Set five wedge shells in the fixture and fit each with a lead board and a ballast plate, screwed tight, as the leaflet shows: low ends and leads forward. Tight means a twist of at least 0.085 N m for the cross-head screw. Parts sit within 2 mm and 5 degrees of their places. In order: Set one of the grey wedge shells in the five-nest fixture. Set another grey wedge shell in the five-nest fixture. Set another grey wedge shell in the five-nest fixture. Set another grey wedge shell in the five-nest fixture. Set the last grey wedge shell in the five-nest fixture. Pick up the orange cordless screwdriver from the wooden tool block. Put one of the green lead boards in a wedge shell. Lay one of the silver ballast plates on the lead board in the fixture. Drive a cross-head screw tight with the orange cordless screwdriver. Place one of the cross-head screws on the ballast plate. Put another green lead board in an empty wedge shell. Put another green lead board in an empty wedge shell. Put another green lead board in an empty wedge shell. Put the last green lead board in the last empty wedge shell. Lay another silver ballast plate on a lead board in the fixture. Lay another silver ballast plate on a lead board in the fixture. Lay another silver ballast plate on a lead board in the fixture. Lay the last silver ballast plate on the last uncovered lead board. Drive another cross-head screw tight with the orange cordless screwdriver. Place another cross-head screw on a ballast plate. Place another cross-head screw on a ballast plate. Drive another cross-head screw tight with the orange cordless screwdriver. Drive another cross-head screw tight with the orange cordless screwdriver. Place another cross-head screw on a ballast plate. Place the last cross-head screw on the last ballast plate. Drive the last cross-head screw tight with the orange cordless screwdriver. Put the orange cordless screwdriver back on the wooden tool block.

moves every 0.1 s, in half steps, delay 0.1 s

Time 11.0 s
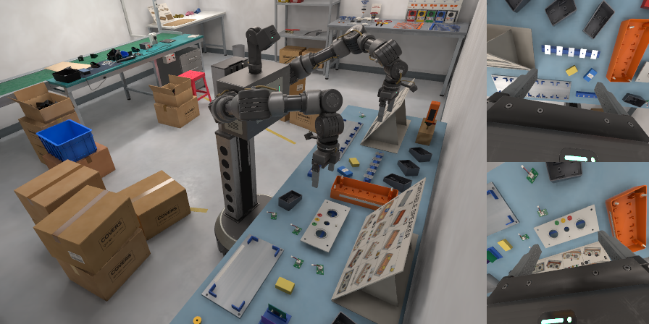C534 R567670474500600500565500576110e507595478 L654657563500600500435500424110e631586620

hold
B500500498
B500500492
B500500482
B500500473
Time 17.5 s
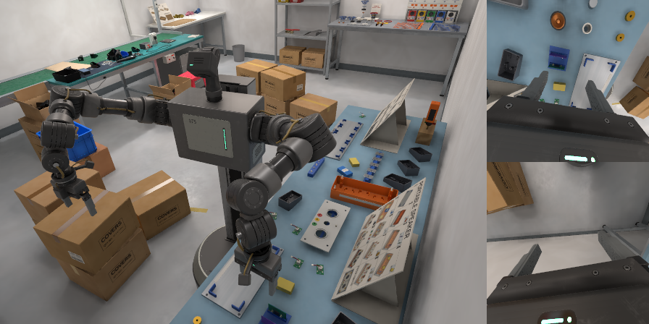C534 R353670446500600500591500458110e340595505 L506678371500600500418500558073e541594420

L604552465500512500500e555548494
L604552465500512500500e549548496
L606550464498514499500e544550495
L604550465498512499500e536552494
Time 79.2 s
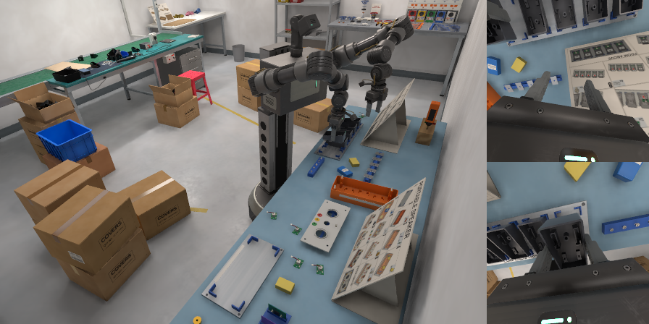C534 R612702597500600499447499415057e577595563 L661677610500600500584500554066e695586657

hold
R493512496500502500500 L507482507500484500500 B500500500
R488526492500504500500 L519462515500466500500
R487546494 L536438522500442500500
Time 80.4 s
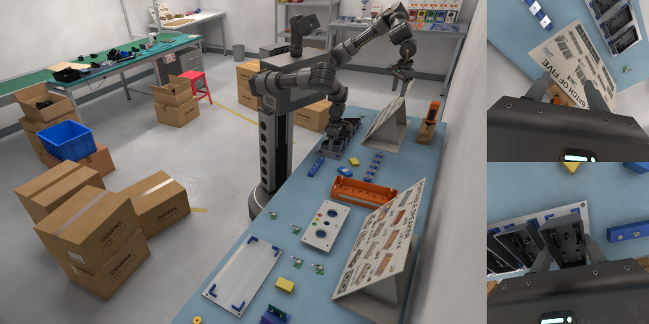C534 R610716596500600499446500416057e580606560 L692652614500600500481500598066e695574676

L614502484501400499500e500510473
L610510486501398499500e504518466
L603518488501398499500e511530464
L595526494501396499500e518540468
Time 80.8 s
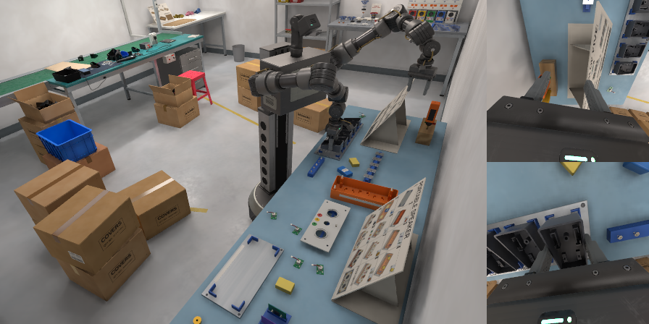C534 R610716596500600499446499416057e580606560 L713652611499600500425499566066e695576672

L586532500501394499500e521542471
L575534506501396499500e519538479
L567534512501396499500e515532484
L559530516500396497500e518532489
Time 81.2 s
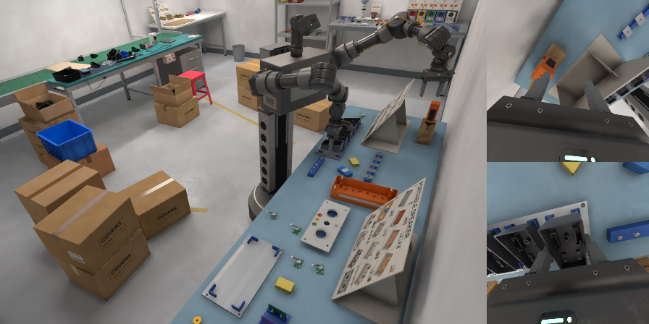C534 R610716596500600499446499416057e580606560 L729658611499600500400499502066e699584666

L553528519500396497500e521536498
L549526520500400500500e518530501
L544524523500406500500e513522501
L534518520500424500500
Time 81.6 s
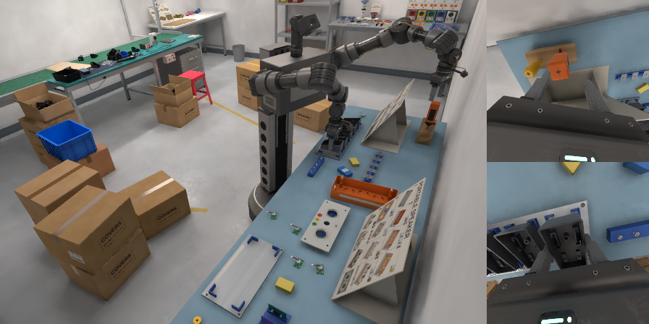C534 R610715596500600499446500416057e580606560 L739663615500600500421500438066e702590665

L522512514501446499500
L510504507500472500500
hold
hold
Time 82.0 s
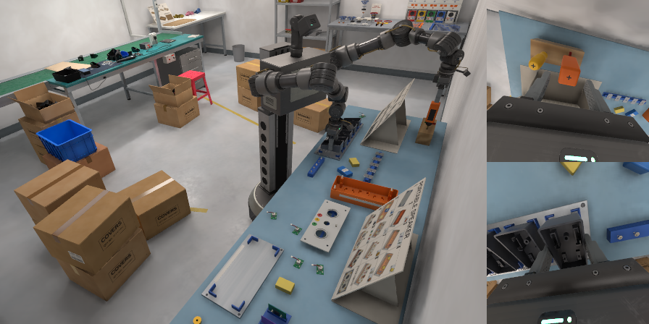C534 R610716596500600499446500416057e580606560 L743665617500600500446500416066e704593665

hold
hold
hold
L499500499
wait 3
R499510501501502501500
R499518501
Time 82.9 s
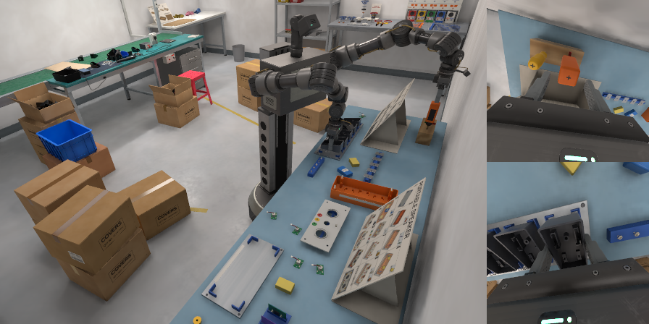C534 R610716596500600499446500416057e580606560 L743666617500600500445500416066e704593665

R499522501501502499500
R500520500
R500516500
R499514501
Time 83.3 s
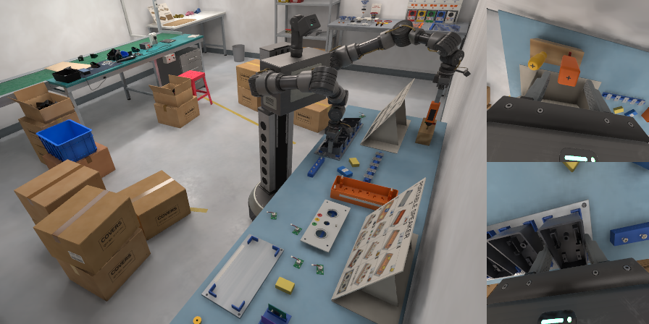C534 R610720596500600500445500417057e581609559 L743666617500600500445500416066e704593665

R499510501
R500506500
hold
hold
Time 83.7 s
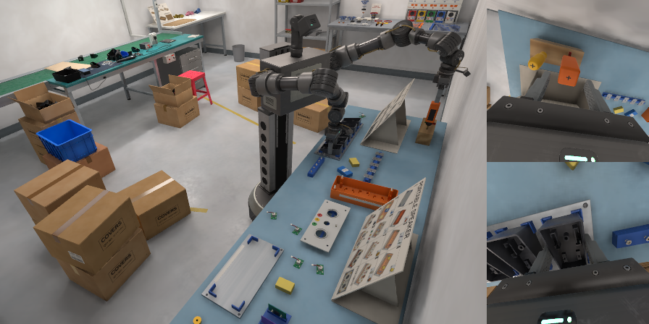C534 R610722596500600500445500417057e581611559 L743666617500600500445500416066e704593665

hold
L497514500
L496530499
L496546499
R500500500 L497550500
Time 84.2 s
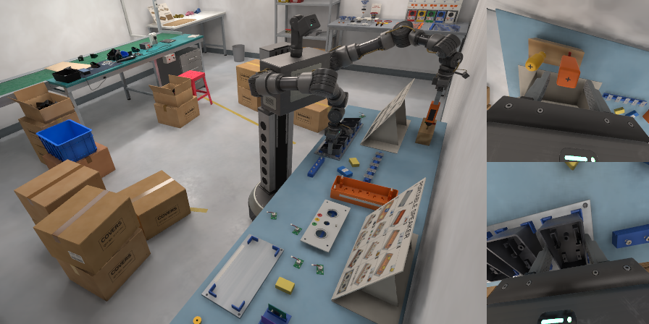C534 R610722596500600500445500417057e581612559 L743669617500600500445500416066e705595666

L499550499
L500550500
L500550500
L500550500
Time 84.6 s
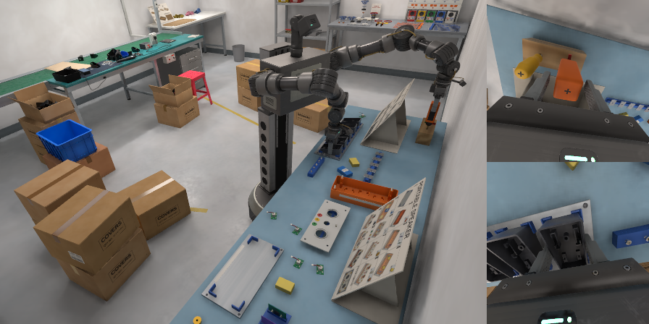C534 R610722596500600500445500417057e581612559 L743679617500600500445500416066e708600667

L499544501
L500534500500502497500
L500520500e503504503
L500510500
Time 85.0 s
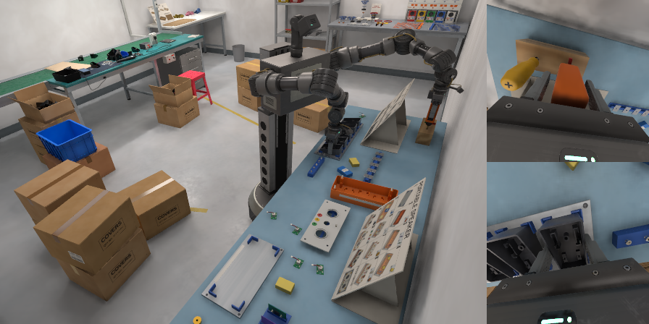C534 R610722596500600500445500417057e581612559 L743687617501600500445500417066e710605668

hold
L499502501
hold
L500500500500500500460
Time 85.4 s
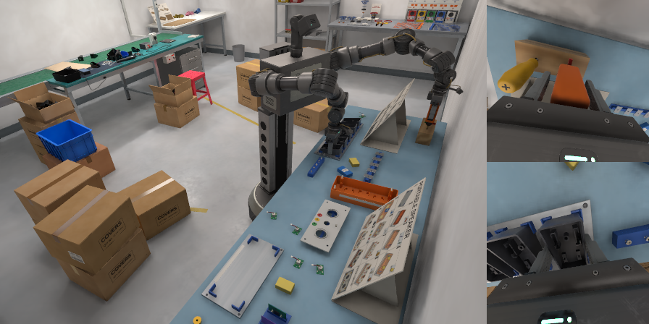C534 R610722596500600500445500417057e581612559 L743688617501600500445501417066e710605668

L500498500500500500460
L500498500500500500460
L500500500500500500460
L500500500500500500490
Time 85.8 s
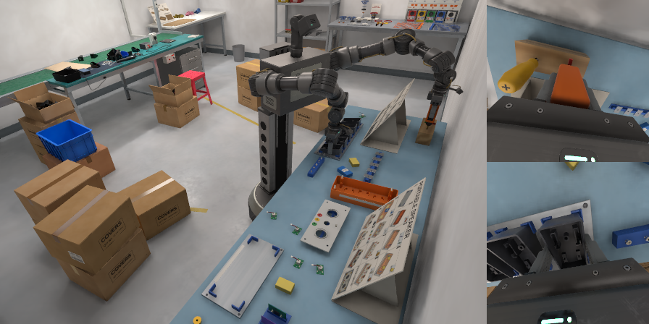C534 R610722596500600500445500417057e581612559 L743688617501600500445501417042e710605668

L500500500500500500490
L500500500500500500490
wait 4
R500500500501500501515
R500500500501500501513
hold
hold
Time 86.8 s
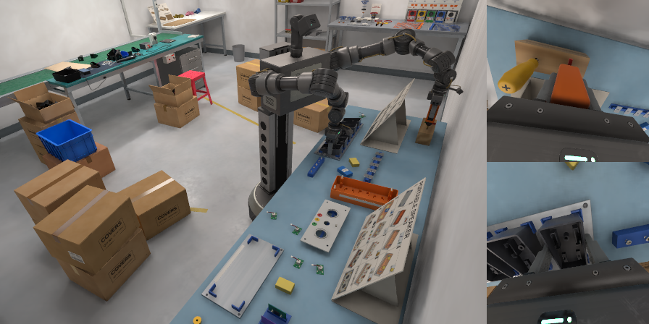C534 R610722596500600501445501417067e581612559 L743688617501600500445500417042e710605668

R499488499 L500492500
R499468499 L500476500
R499438499e483442509 L500452500
R496412499 L497428500
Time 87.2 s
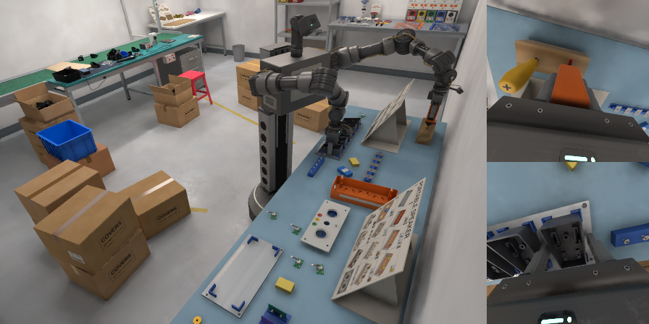C534 R610719596500600501445501417070e580610559 L743687617500600500445500417042e710604668

R481408480499498499462 L497410500
R456430450500494500500 L497400500500500500500
R437464421500492500500 L499410499
R427486404501490501500 L497426494e472458486
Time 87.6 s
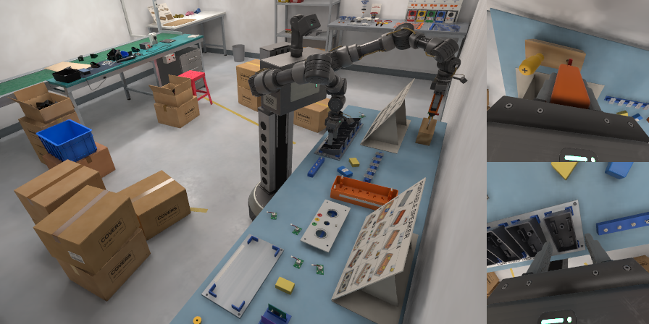C534 R607704592500600500446500416056e572596558 L743672618501600500445500417042e706597667

R425498405499490501500 L497454497e477466487
R425500405499490501500 Le484476494
R426500406499490501500 L500492503
R424498402500490500500
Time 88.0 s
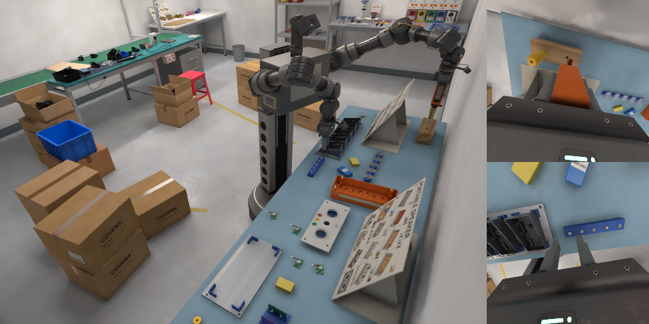C534 R593702574500600500452500412032e553594547 L743662617500600500445500417042e702590665

R424500405500490500500e383526456
R423500403500490500500e379542458
R423500406499490501500e387540467
R425500405499490501500e391536477
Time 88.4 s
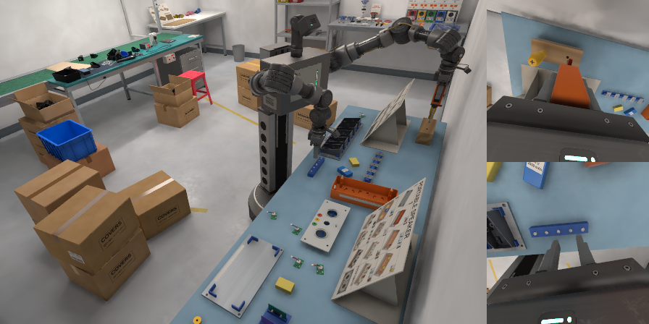C534 R579702555500600501458501409032e530599538 L743662617500600500445500417042e702590665

R425500405499488501500e397534485
R424500405500488500500
R424500402500490500500
R425500405500490500500
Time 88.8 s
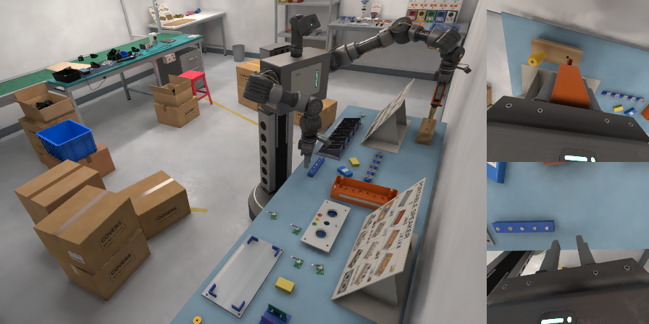C534 R564702537500600501465501406032e509605535 L743662617500600500445500417042e702590665

R425500405499490501500
R426498406497490500500e444522506
R426500406497490500500
R423500403500490500500
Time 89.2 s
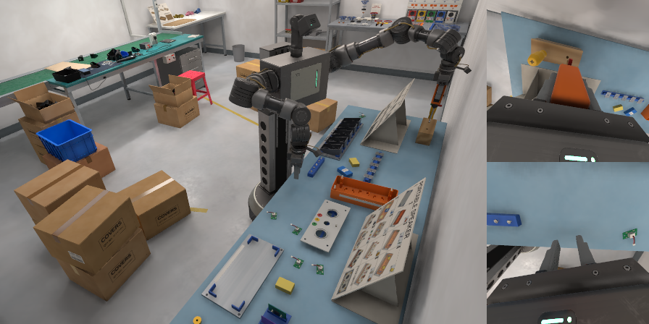C534 R550702518500600501471501404032e497608536 L743662617500600500445500417042e702590665

R423500403499488501500
R426498406499488501500
R427502404497488500500
R429506406499490499500e508524491
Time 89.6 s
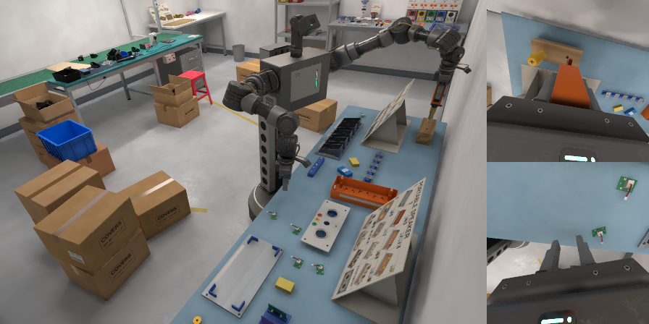C534 R535702500500600501478501402032e491611536 L743662617500600500445500417042e702590665

R441524422499492501500
R459552447499494501500e515546487
R480568474e508552488
R492566490
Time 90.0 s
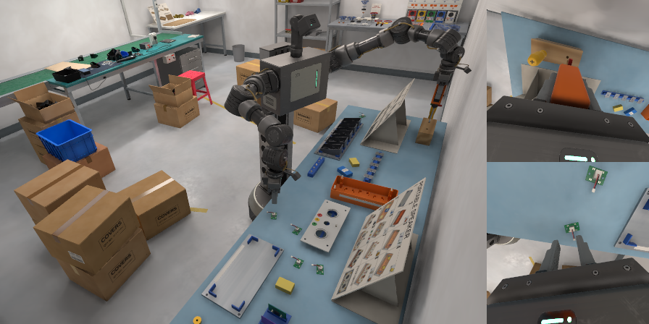C534 R523706485500600501484501401032e494617534 L743662617500600500445500417042e702590665

R499542499
R500520500
hold
R500500500
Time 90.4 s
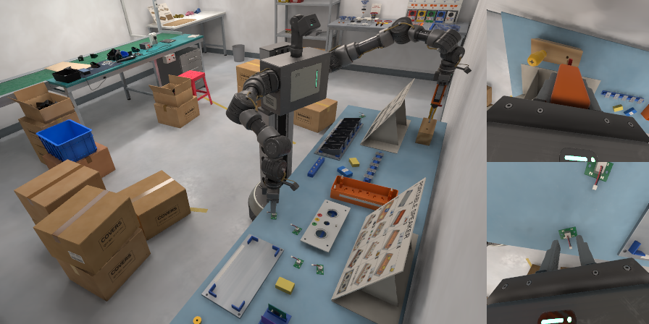C534 R522716484500600500484500401032e494623533 L743662617500600500445500417042e702590665

hold
R500502500
R500512500
R501524501e500526497
R501530501
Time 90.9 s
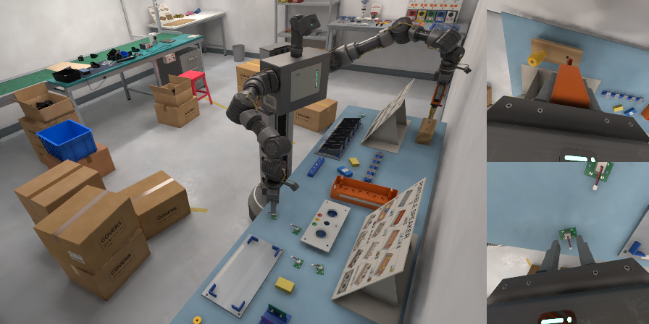C534 R523717483500600500484500401032e494624533 L743662617500600500445500417042e702590665

R499530501
R499524499
R500518500
R500512500
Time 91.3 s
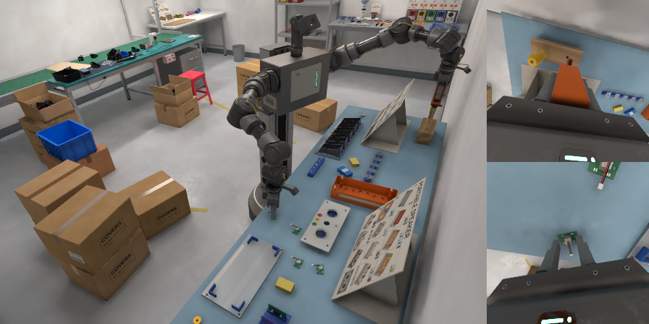C534 R523722483499600500484500401032e495629533 L743662617500600500445500417042e702590665

R500508500500500497468
hold
R499500501
hold
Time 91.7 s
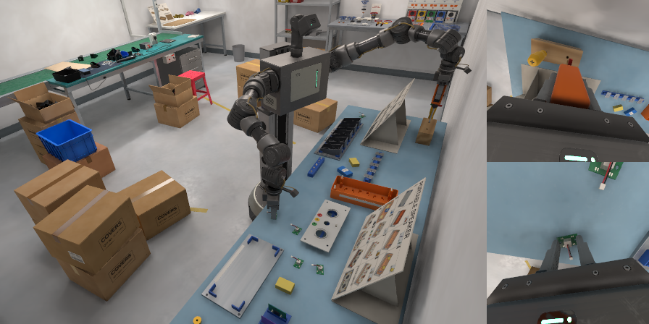C534 R523724483501600500484500401025e495630533 L743662617500600500445500417042e702590665

hold
hold
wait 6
R499478501 L485496484
R499454501 L469494466499504501500
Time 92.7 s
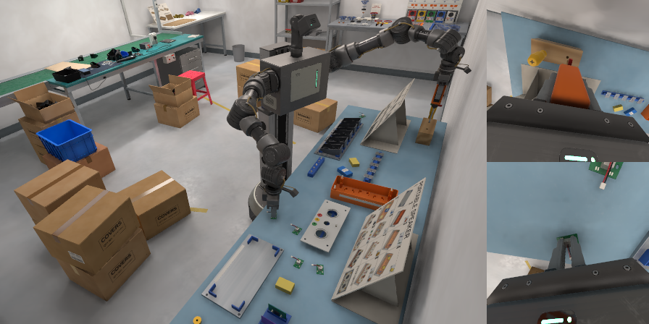C534 R523724484501600500484500401012e494630533 L743662617500600500445500417042e702590665

R500422500 L448492442499506501500
R502404504 L436490428500508500500
R519398517 L427490417500510500500
R539408535500500503500 L422492416500510500500e459492441
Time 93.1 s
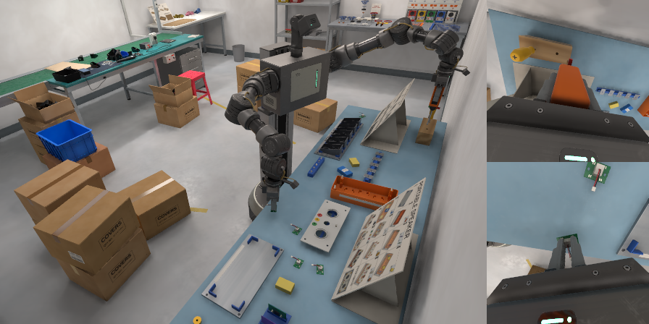C534 R523711484501600500484500401012e492623534 L735661607500600500442500418042e699589659

R562428551e509446508 L419492416500512500500e455492440
R575444563e516450506 L418494418500512500500e452496437
R581456568e522450506 L415492418499514501500e450498439
R575462566e524456506 L413496421499514501500e446498440
